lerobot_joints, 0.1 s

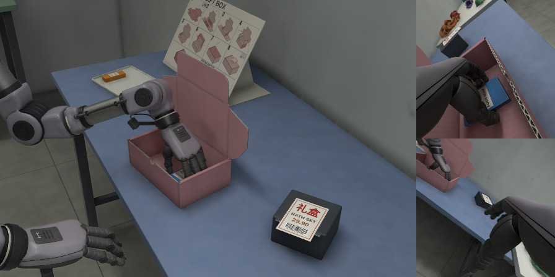R joints -13 59 134 56 -46 3, 449 -300 172, 25 18 -95, 78 55 31, 96, tips 15 -12 123, 26 105 125, 5 106 125, -16 106 122, -40 102 103. L joints 21 -7 90 18 -84 -41, 563 151 19, 0 0 -100, -72 70 0, 68, tips 15 -5 124, 24 -88 125, 5 -88 125, -14 -88 122, -36 -87 110. Torso joints 419. Base. Camera 685 -872 802, -4 84 -54, 100 5 0
{"right_j1.pos": -12.9, "right_j2.pos": 59.1, "right_j3.pos": 133.6, "right_j4.pos": 56.3, "right_j5.pos": -45.7, "right_j6.pos": 2.6, "right_grip.pos": 100, "right_thumb_x.pos": 14.8, "right_thumb_y.pos": -12.2, "right_thumb_z.pos": 122.9, "right_index_x.pos": 25.9, "right_index_y.pos": 105.2, "right_index_z.pos": 124.5, "right_middle_x.pos": 5.0, "right_middle_y.pos": 105.9, "right_middle_z.pos": 125.4, "right_ring_x.pos": -16.1, "right_ring_y.pos": 106.1, "right_ring_z.pos": 122.0, "right_little_x.pos": -39.8, "right_little_y.pos": 102.2, "right_little_z.pos": 103.1, "left_j1.pos": 21.0, "left_j2.pos": -7.1, "left_j3.pos": 90.4, "left_j4.pos": 17.7, "left_j5.pos": -83.7, "left_j6.pos": -40.7, "left_grip.pos": 71, "left_thumb_x.pos": 14.6, "left_thumb_y.pos": -4.7, "left_thumb_z.pos": 124.4, "left_index_x.pos": 24.2, "left_index_y.pos": -87.9, "left_index_z.pos": 125.3, "left_middle_x.pos": 5.0, "left_middle_y.pos": -88.1, "left_middle_z.pos": 125.0, "left_ring_x.pos": -14.5, "left_ring_y.pos": -88.2, "left_ring_z.pos": 121.8, "left_little_x.pos": -36.5, "left_little_y.pos": -87.2, "left_little_z.pos": 109.6, "t1.pos": 418.9, "forward.pos": 0.0, "left.pos": 0.0, "turn_left.pos": 0.0}

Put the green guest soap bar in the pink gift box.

{"right_j1.pos": -12.7, "right_j2.pos": 59.0, "right_j3.pos": 133.5, "right_j4.pos": 56.3, "right_j5.pos": -45.8, "right_j6.pos": 2.5, "right_grip.pos": 100, "right_thumb_x.pos": 14.9, "right_thumb_y.pos": -12.4, "right_thumb_z.pos": 123.3, "right_index_x.pos": 26.3, "right_index_y.pos": 105.3, "right_index_z.pos": 124.7, "right_middle_x.pos": 5.0, "right_middle_y.pos": 106.0, "right_middle_z.pos": 125.4, "right_ring_x.pos": -16.5, "right_ring_y.pos": 106.1, "right_ring_z.pos": 122.0, "right_little_x.pos": -40.0, "right_little_y.pos": 102.3, "right_little_z.pos": 103.1, "left_j1.pos": 21.9, "left_j2.pos": -7.4, "left_j3.pos": 92.8, "left_j4.pos": 17.3, "left_j5.pos": -86.8, "left_j6.pos": -39.7, "left_grip.pos": 72, "left_thumb_x.pos": 14.7, "left_thumb_y.pos": -4.1, "left_thumb_z.pos": 124.4, "left_index_x.pos": 24.7, "left_index_y.pos": -88.0, "left_index_z.pos": 125.3, "left_middle_x.pos": 5.0, "left_middle_y.pos": -88.0, "left_middle_z.pos": 125.1, "left_ring_x.pos": -14.9, "left_ring_y.pos": -88.4, "left_ring_z.pos": 121.8, "left_little_x.pos": -36.9, "left_little_y.pos": -88.2, "left_little_z.pos": 109.3, "t1.pos": 419.0, "forward.pos": 0.2, "left.pos": -0.1, "turn_left.pos": 0.0}
